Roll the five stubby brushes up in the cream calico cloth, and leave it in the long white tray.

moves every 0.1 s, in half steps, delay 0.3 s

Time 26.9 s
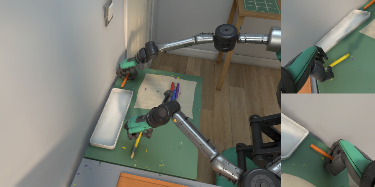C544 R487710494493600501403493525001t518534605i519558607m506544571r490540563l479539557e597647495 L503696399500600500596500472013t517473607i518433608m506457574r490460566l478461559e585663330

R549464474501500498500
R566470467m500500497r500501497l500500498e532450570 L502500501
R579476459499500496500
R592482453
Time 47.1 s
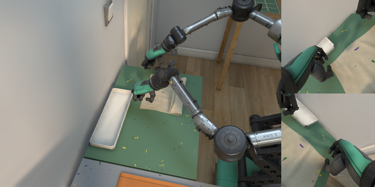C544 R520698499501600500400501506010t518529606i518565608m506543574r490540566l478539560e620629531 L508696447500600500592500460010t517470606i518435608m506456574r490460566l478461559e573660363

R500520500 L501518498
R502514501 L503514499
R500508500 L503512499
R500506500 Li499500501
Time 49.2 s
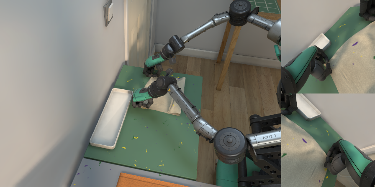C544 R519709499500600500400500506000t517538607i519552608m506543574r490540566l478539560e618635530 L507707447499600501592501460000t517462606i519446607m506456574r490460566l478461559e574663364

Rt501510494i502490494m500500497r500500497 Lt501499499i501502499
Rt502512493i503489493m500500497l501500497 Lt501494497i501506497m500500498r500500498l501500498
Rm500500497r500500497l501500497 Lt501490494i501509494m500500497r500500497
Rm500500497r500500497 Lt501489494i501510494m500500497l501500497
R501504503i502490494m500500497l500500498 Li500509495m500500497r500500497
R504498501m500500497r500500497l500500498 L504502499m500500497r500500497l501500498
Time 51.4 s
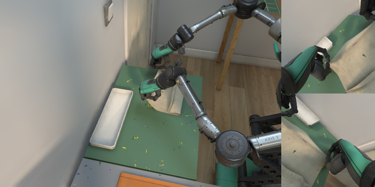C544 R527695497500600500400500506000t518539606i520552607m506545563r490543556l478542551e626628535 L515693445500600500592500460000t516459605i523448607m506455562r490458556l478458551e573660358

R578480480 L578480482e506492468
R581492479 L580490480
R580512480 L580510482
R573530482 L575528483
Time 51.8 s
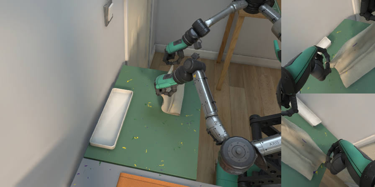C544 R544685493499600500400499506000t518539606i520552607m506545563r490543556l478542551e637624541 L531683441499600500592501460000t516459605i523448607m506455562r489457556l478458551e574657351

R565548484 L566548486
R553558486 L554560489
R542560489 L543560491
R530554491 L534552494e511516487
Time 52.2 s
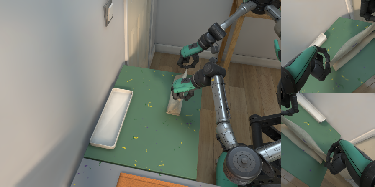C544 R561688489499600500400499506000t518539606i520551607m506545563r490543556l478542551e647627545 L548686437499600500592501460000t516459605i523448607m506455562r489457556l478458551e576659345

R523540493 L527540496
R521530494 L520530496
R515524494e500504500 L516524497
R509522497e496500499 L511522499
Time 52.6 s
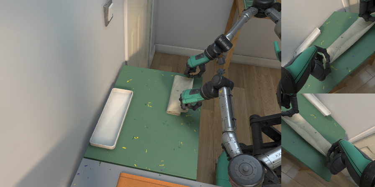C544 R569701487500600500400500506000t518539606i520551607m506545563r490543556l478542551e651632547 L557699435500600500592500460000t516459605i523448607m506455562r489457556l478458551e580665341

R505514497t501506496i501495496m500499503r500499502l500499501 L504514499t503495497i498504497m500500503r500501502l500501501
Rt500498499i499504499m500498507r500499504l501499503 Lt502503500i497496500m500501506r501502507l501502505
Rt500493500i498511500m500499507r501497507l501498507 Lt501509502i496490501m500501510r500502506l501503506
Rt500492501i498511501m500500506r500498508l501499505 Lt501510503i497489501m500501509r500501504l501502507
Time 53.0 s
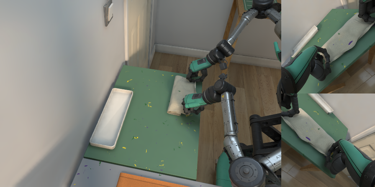C544 R572706486500600500400500506000t518539606i520552607m506545563r490543556l478542551e651633547 L560704435500600500592500460000t516459605i522448607m506455562r489457556l478458551e581667340

Rm500500502 Lt500508502r500500502
Rm500500502l500500502 Lt500503500r500500502
Rm500500502 Lr500500502
R500498500t500497500i500503500r500500501l500500502 L500498500t500502499i499498500r500500502
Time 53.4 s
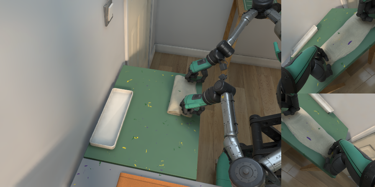C544 R572706486500600500400500506005t518532606i518562608m506544571r490540564l479540557e651633547 L559704435500600500592500460005t517468607i518438608m506457573r490460562l479461558e581667340

R502488501499500496500t499492500i499508500m500500502 L503488499499500496500t500508501i499492500r500500502
R499474502498500493500t499487501i499512499m500500502 L500474500498500493500t499511500i498488500r500500502
R477462505t498491500 L477462505t498511501i499490500
R454458512500500500500t498494500i499506500 L452458511500500500500t498507500
R435468516501500503500t499498499 L434470514501500503500t499503500
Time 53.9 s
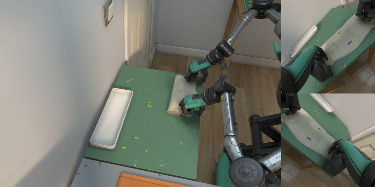C544 R572705486501600500400501506012t517528606i518566608m506544573r490540566l478540559e651633547 L560703435501600500592499460011t517472607i517434608m506457574r490460565l479461559e581667340

R429482518501500504500 L428484514501500504500t500501499
R440494516501500504500t501499500 L439496511e491488514
R456500513 L455500508501500503500
R477502507 L477500505
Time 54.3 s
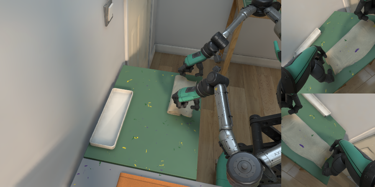C544 R563697488502600499400502506027t515518607i516576608m506544574r490540566l478540559e647630546 L551695437502600499592497460027t515482607i516424608m506457574r490460566l479461559e579664343

L493502502501500503500
L500500500
hold
hold
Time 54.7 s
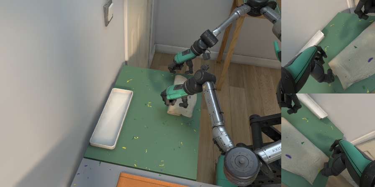C544 R553697491501600500400501506028t516517607i516576608m506544574r490540566l478540559e641629544 L541695439501600499592499460027t516482606i516424608m506457574r490460566l479461559e577662346

hold
R502524501 L503524497500498500500
R502548501500498500500 L506548496500496500500
R502550501e494512500 L505552497
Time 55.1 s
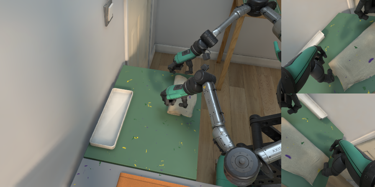C544 R553697491501600500400501506028t516517607i516576608m506544574r490540566l478540559e641629544 L541695439500600500592500460027t516482606i516424608m506457574r490460566l479461559e577662345

R500538500501498503500e492506497 L503540499
R500530500 L502530501
R502524501500500500500 L502522501
R502514501 L502512501
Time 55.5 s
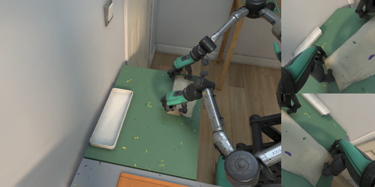C544 R553706491501600500400501505028t516517607i516576608m506544574r490540566l478540559e640631543 L541704439500600500592499462027t516482606i516424608m506457574r490460566l479461559e579666345

L501508498t501500500
hold
Rt500502500i500497500 Lt501498500i500502500
Rt501504500i501495500 Lt501496500i500505500
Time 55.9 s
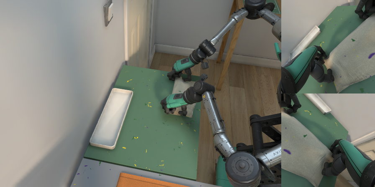C544 R554709491500600500400500505027t516518606i516576608m506544574r490540566l478540559e639632543 L541707439500600500592500461027t516482606i516424607m506457574r490460566l479461559e580667345

Rt501504500 L500508500
Rt501504500i501495500 Lt501496501i501504501
Ri501495500 Li501504501
Ri500495500 Li501504501
Rt500497501i500495500 Li500504501
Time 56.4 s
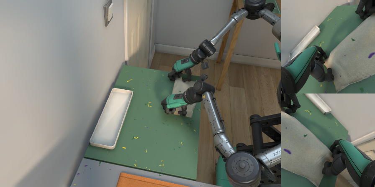C544 R554709491500600500400500505022t516521606i517572608m506544574r490540566l478540559e639632543 L542707439500600500592500461022t516479606i517428607m506457574r490460566l479461559e580667344

Ri500495500 Lt501497500i500504500
Ri501495500 Lt501496500i500504500
Ri501495500 Li500504501
Ri501495500 Lt500496501i500504501
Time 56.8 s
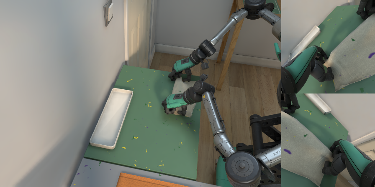C544 R554709491500600500400500505018t516522605i517566607m506544574r490540566l478540559e639632543 L542707439500600500592500461017t517477606i518433607m506457574r490460566l479461559e580667344

Ri500495500 Li500504501
Ri500495500 Lt500496501i500504501
Ri500495500 Lt501496501i501504501
Ri501495500 Lt501496501i501504501
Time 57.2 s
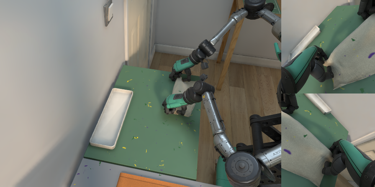C544 R553709491500600500400500505016t516521606i519560608m506544574r490540566l478540559e639632543 L541707439500600500592500461010t517472606i518438607m506457574r490460566l479461559e580667344

Ri501495500 Li500505501
Ri501495500 Lt500497500i500505500
Ri500495499 Lt500497500i500505500
Ri500495499 Lt500496501i501505500
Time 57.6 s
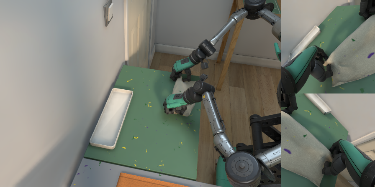C544 R553709491500600500400500505013t516521606i519554608m506543574r490540566l478540559e639632543 L541707439500600500592500461003t517468606i519443608m506457574r490460566l479461559e580667344

Rt500502500i500498498 Lt500496501
Rt500508499i501494496m500500497r500500497l501500498 Lt500501500i500501500
Rt501513497i502491493 Lt501496498i501505497m500500499r500500499
Rt502513497i502490493m500500497l501500497 Lt501491495i501509494m500500497r500500497l501499498
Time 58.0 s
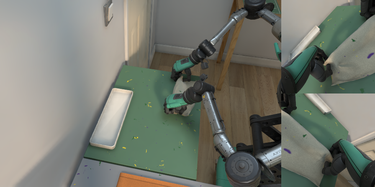C544 R553709491500600500400500505010t516521606i520549607m506543574r490540566l478540559e639632543 L541707439500600500592500461000t517465606i519447608m506457574r490460566l479461559e580667344

Rt502511497i502492495m500500497r500500497 Lt501487494i502512493
Rt502509497m500500497l501500498 Lm500500497r500500497l501500497
Rt501509496m500500497r500500497l500500498 Li498509494m500500497r500500497l500500498
R499504502m500500497r500500497l500500498 L498504499i500511493m500500497l500500498
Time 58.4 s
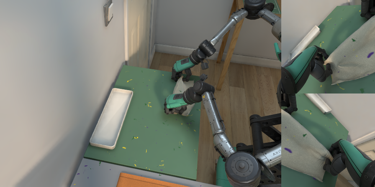C544 R554709491500600500400500505000t517532605i520547605m506544571r490540563l479540557e639632543 L541707439500600500592500461000t518464605i523449607m506457572r490460564l479461558e580667344

R499498502t501508495m500500497l500500498 L498498499m500500497r500500497l500500498
R497488501i503488492m500500497r500501497l500501498 L498486499t502489495m500500497l500499498
R496472501t502509494m500500497l500501498 L496470501m500500497r500499497l500499498
R496456499i503488491r500501498l500501498 L495456503i501511493m500500497l500499498
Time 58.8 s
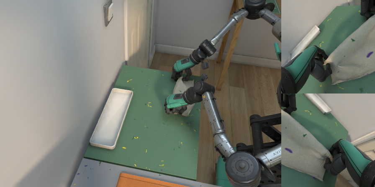C544 R554709491500600500400500505000t517534606i520548607m507544567r490540560l479540554e639632543 L542707439500600500592500461000t517463605i520448607m506457569r490460561l479460555e580667345

R494442498m500501498r500501498 L494442504m500500497r500499497l500499498
R490436499l500501499 L490436505m500499498l500499498e484470509
R494458500m500501499r500501499 L492458504r500499498
R498484499r500502499 L497486501m500499499
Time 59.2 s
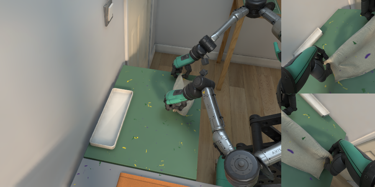C544 R553702491500600500400500505000t517534606i520549607m507544564r490540557l478541552e640631543 L541700439500600500592500461000t517463605i520448607m506456565r490459558l478459553e579666345

R500498500 Lr499498499
hold
hold
hold
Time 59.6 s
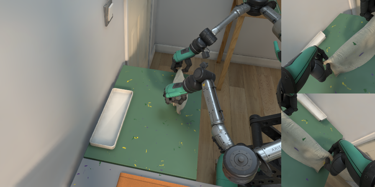C544 R551695491500600500400500505000t517534606i520549607m507545563r490542556l478542551e641628543 L540693440500600500592500461000t517463605i520448608m506455563r490458556l478459551e576662347

hold
hold
hold
hold
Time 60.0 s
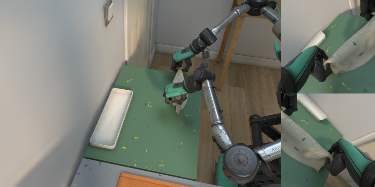C544 R551695491500600500400500505000t517534606i520549607m507545563r490543556l478542551e641628543 L540693440500600500592500461000t517463605i520448608m506455563r490457556l478458551e576662347

hold
R500500500
R485484493501500504500 L486482491501500504500
R462454481503500511500 L461452478503500511500
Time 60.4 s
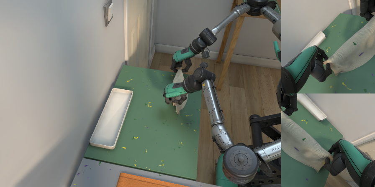C544 R551695491500600500400500505000t517534606i520549607m507545563r490543556l478542551e641628543 L540693440500600500592500461000t517463605i520448608m506455563r490457556l478458551e576662347

R437440466503500516500e456474475 L437442466505500516500
R419452458504500518500e437476462 L420456456504498518500
R410470455504498518500e430486456 L410472453504498518500
R406482454504498518500e430494451 L408484454503500518500
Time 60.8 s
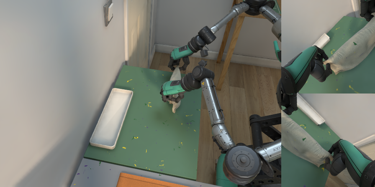C544 R546689489495600501400495505000t517534606i520549607m507545563r490543556l478542551e638627542 L534687437495600501592505461000t517463605i520448608m506455563r490457556l478458551e576660345

R406486454504500520500e433500448 L406488454504500518500
R406494454504500520500e434510444 L406494454504500518500
R403496455504500520500e436514439 L406496454504500520500t502488495
R403500457504500520500e439520435 L406504454504500520500
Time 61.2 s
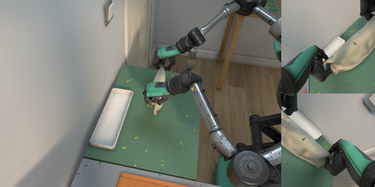C544 R525683479482598504402482503000t517534606i520549607m507545563r490543556l478542551e624623533 L514681427482598504591518462000t517463605i520448608m506455563r490457556l478458551e578657339

R402502459504500520500e443524430 L405506456504498518500
R402506459504500520500 L405508458504498518500i502512492
R401508461504500520500 L403510461504500520500
R402514465504500520500 L405516464504500520500
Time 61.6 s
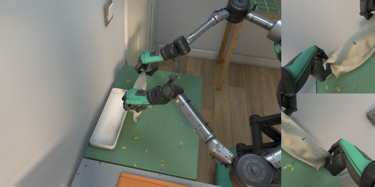C544 R504682469469595507405468503000t517534606i520549607m507545563r490543556l478542551e610625519 L492680417468595506587532463000t517463605i519448608m506455563r490457556l478458551e579656337

R412516473504500520500 L414518473504500518500
R429518485504500520500 L432518483504500518500
R453514495503500518500 L458514494505500516500
R481508500 L483508501
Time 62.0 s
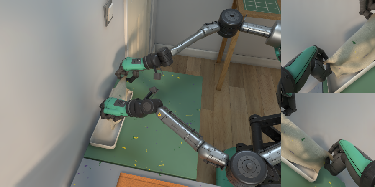C544 R482684461456590509410456501000t517534606i520549607m507545563r490543556l478542551e599633501 L471682409456589509582544464000t517463605i519448608m506455563r490457556l478458551e578658340

hold
R501498503501500503500 L502498501499498502500
hold
hold
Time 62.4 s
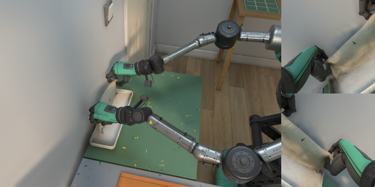C544 R473686459449585510414448500000t517534606i520549607m507545563r490543556l478542551e595640489 L462684408449585511578552465000t517463605i519448608m506455563r490457556l478458551e576660345

hold
hold
hold
R500514500 L501514498e500498500
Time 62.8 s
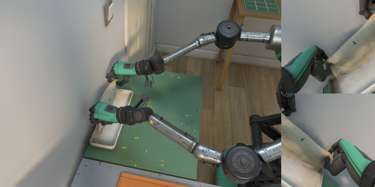C544 R473686460448585511415448500000t517534606i520549607m507545563r490543556l478542551e595640489 L462684408448585511578552466000t517463605i519448608m506455563r490457556l478458551e576660346

R498530499 L499530497
R501534498 L499532497
R503528499 L502530501
R509524497 L509522499
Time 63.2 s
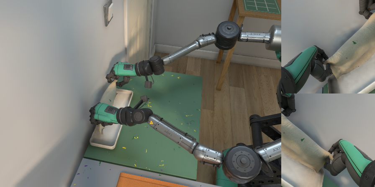C544 R473688460448585511415448500000t517534606i520549607m507545563r490543556l478542551e595641489 L462687408448585510578552466000t517463605i519448608m506455563r490457556l478458551e576660346

R514522496 L516522497
R516520497501500498500 L518520496501500498500
R518522497 L518522496
R518522497499500496500 L516520497499502496500
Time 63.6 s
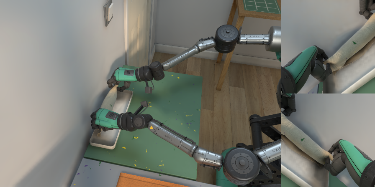C544 R474695459448585511415448500000t517534606i520549607m507545563r490543556l478542551e595644488 L463693407448585510578552466000t517463605i519448608m506455563r490457556l478458551e577663346

R518522496498500493500 L518522497498502493500
R518518497497500484500 L518518496496500486500
R516518497495500477500 L516518495495500477500
R509514497494500475500 L511512499494500473500
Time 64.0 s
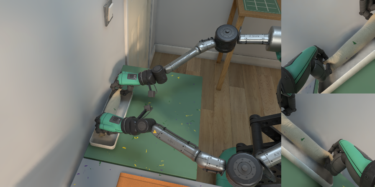C544 R478700458450586510413450500000t517534606i520549607m507545563r490543556l478542551e596646490 L467698407450586511579550465000t517463605i519448608m506455563r490457556l478458551e579665343

R504514495494500473500 L505514504494500473500
R497508495496500475500 L499510504494500475500t502488494
R497506497495500477500 L499508504495500477500
R499504497496500486500 L499502504498500487500
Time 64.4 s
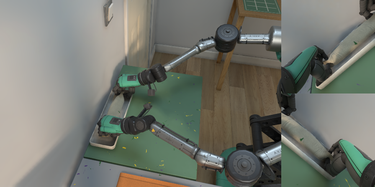C544 R481704458463592508407462502000t517534606i520549607m507545563r490543556l478542551e596645489 L470702406463593508586537464000t517463605i519448608m506455563r490457556l478458551e578663344

L499500502499500496500
hold
hold
hold
